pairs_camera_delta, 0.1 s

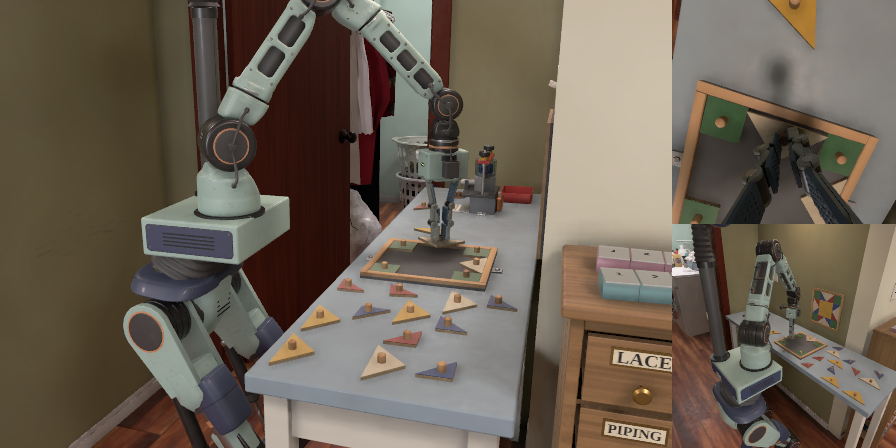R 234 14 1480, 0 96 26, 97 -7 25, 11. Base. Camera 461, 0 -96 -27

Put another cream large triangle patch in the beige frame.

position x=+1 y=+1 z=+0 rotation rx=+0.0 ry=+0.0 rz=-0.1 grip=-11
